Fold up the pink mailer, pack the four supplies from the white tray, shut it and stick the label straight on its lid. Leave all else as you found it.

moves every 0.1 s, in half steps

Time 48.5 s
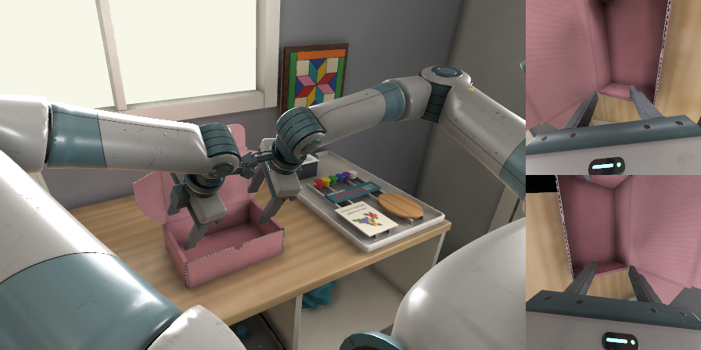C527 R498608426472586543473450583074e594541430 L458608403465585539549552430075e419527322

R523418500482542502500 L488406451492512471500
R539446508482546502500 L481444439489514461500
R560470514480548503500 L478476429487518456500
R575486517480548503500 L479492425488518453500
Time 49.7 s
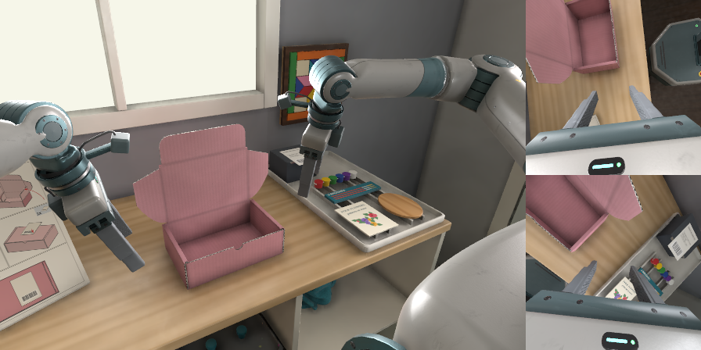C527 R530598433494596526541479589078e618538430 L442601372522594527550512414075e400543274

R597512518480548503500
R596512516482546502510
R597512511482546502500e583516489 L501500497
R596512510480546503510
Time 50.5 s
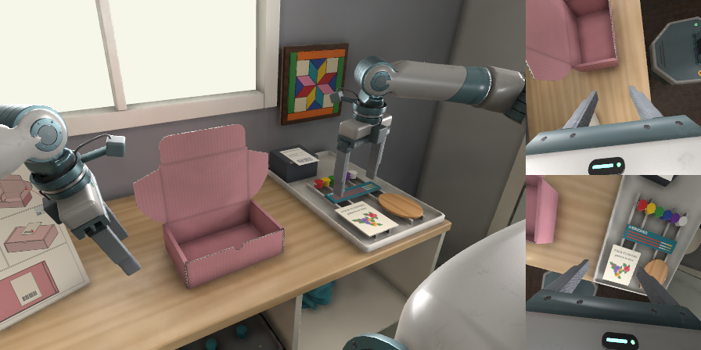C527 R560603438500600506580497559114e644544427 L441602372522594526550512414075e400544273

R565558503488532502500
R540562501
R517548501497508499500
hold
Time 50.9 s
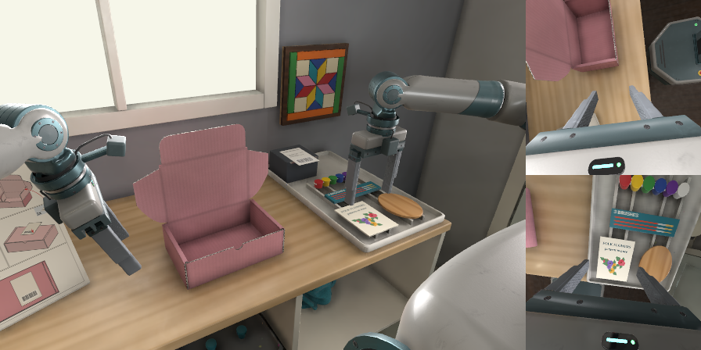C527 R568612438500600500588500548114e652550425 L441602372522594526550512414075e400544273

R501510497
hold
hold
hold
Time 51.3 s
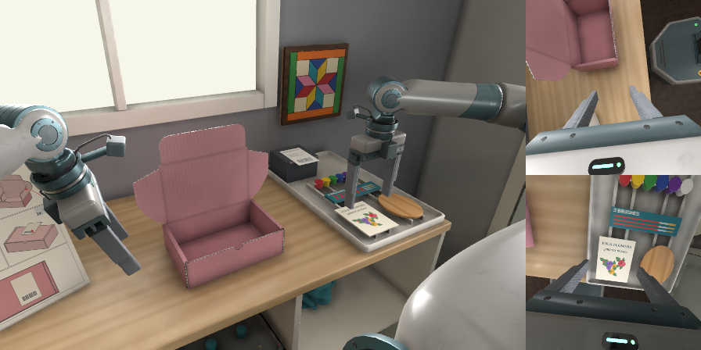C527 R568613438500600500588500548114e652551425 L441602372522594526550512414075e400544273

hold
hold
R502498499
R504496499 L501496497
hold
hold
R501498497
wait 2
R500526500
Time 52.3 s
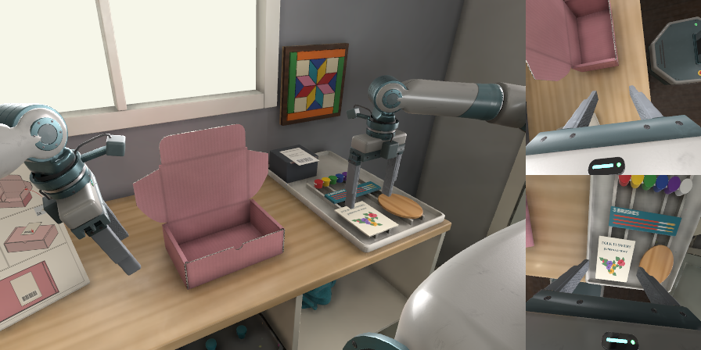C527 R568613438500600500588500548114e652551425 L441602372522594526550512414075e400544273

R501552502e497518503
R503572501 Le501494504
R502574499
R502558499
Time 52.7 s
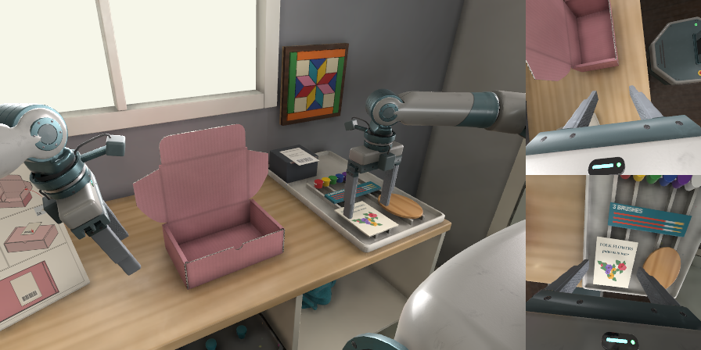C527 R568622439500600500588500548114e652554425 L441601372522594526550512414075e400543273

R501542497
hold
hold
hold
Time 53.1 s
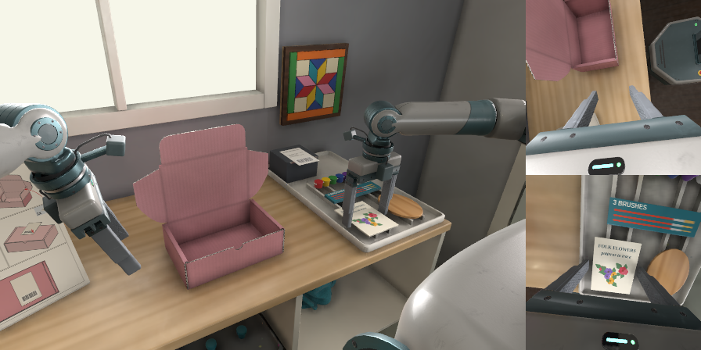C527 R568627438500600500588500548114e652556425 L441602372522594526550512414075e400543273

R502500499
R502500499500500500479
hold
hold
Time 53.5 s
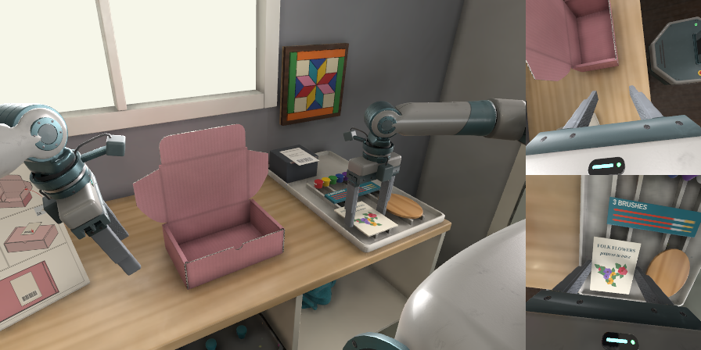C527 R568627438500600500588500548099e652556425 L441602372522594526550512414075e400543273

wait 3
R501480497
R499456498
R496418499
R487390498
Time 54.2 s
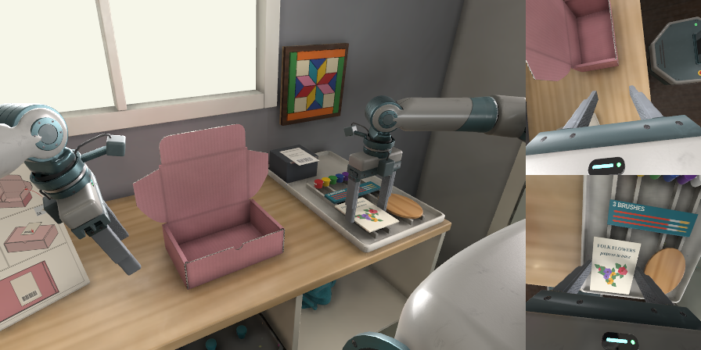C527 R568622438500600500588500548099e652554425 L441602372522594526550512414075e400543273

R458388495
R425404492500498500500e422448520
R391438491e391458529
R372466489e373468531
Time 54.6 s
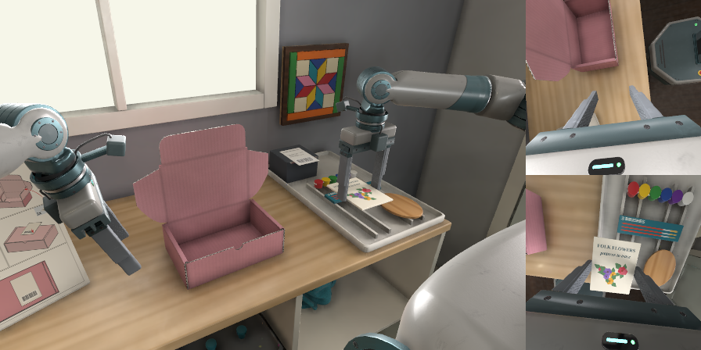C527 R559607438500600500588500548099e643547428 L441602372522594526550512414075e400543273

R361486484e362480528
R359496476e360486522
R359500465e362490515
R362500456e363490508
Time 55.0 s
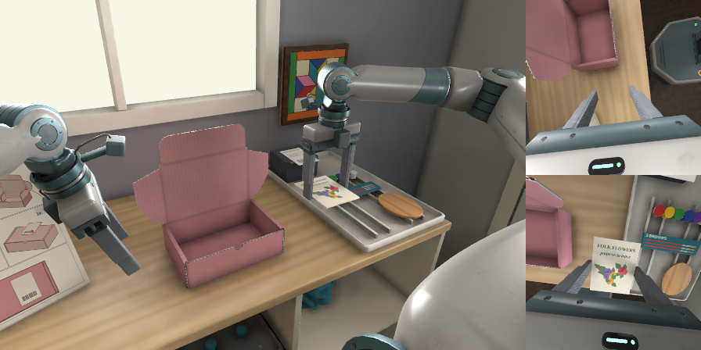C527 R537606435501600500588499548099e622543431 L441602372522594526550512414075e400543273

R364502449
R367502444501498502500
R366502442
R367502439
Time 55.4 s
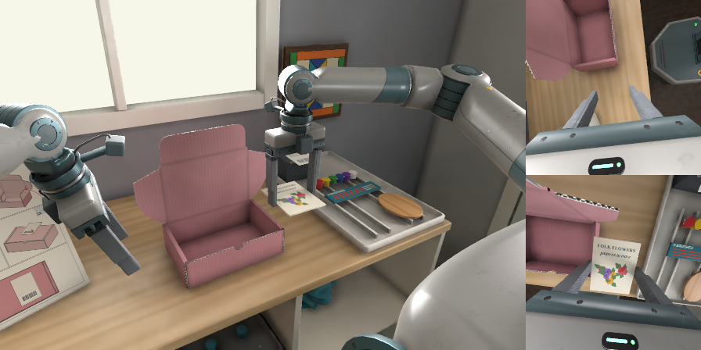C527 R516606427501600500587499549099e601542431 L441602372522594526550512414075e400543273

R367504439e367498476
R369504439
R370504441
R373502442
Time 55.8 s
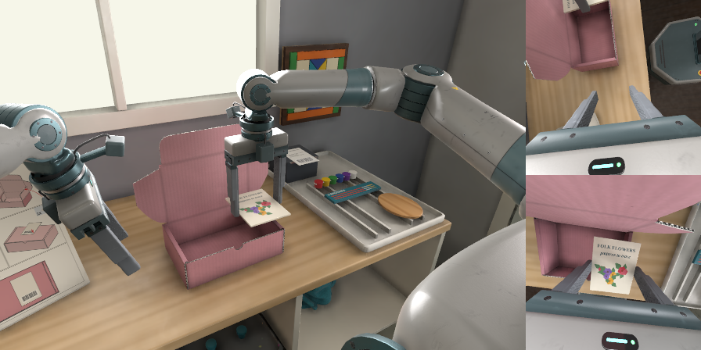C527 R495607418501600500587500549099e580542427 L441602372522594526550512414075e400543273

R393502452
R419500462
R452500478
R477498489
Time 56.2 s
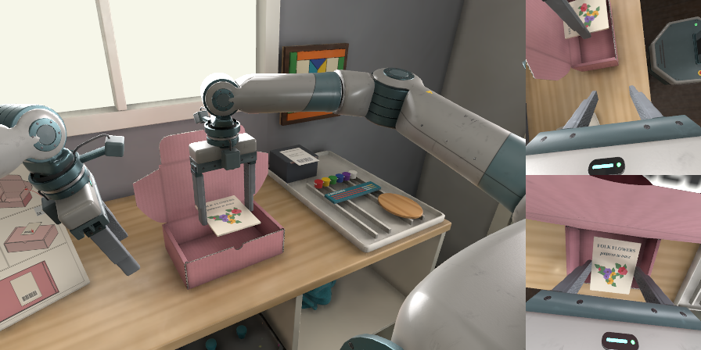C527 R480608411501600500587500549099e565543421 L441602372522594526550512414075e400543273

R494498496501498502500
hold
hold
hold
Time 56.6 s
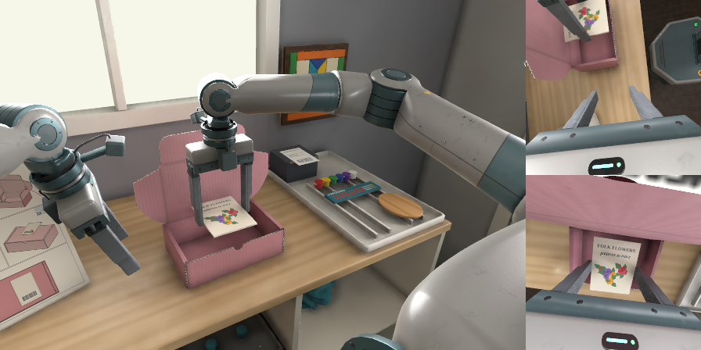C527 R479608411500600500587500550099e564543421 L441602372522594526550512414075e400543273

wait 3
R504496499
hold
hold
R499516504e493506498
R496536508
R496566508
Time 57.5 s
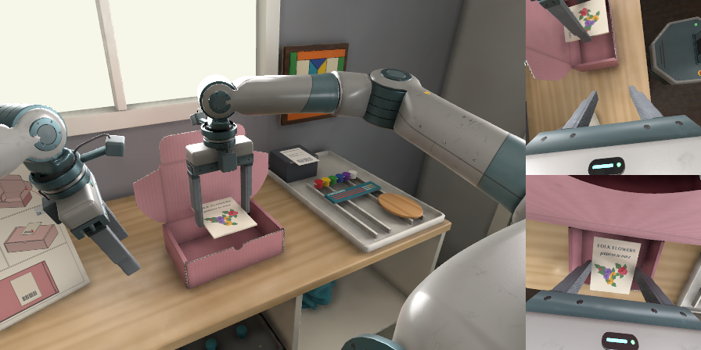C527 R479609411500600500587500550099e564543421 L441602372522594526550512414075e400543273

R496588508
R499604504
R499606504
R501584502
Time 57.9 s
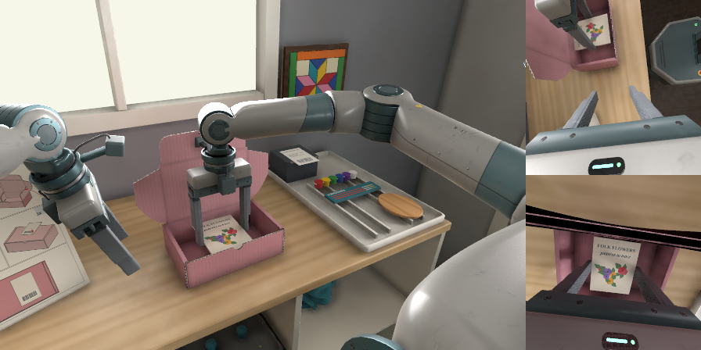C527 R478624412500600500587500550099e563552422 L441602372522594526550512414075e400543273

R502556499
R502528499
R504512499500500500513
hold
